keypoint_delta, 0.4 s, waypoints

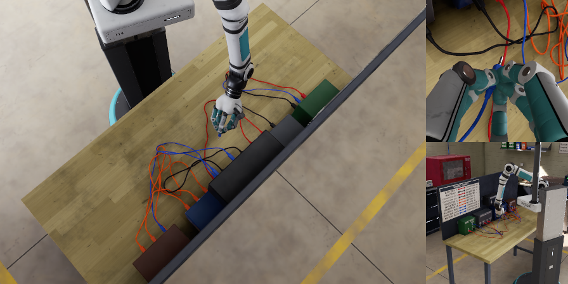R 77 1219 444, -24 73 -64, -81 21 55, 2, tips 0 -8 143, 10 -3 144, 4 5 143, -4 12 146, -11 -8 145. Base. Camera 1351, 4 95 31, 100 -4 0

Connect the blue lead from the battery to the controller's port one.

R479416482580499499581497479t500509494i483506488m490487489r509480486l519512486 B500500500
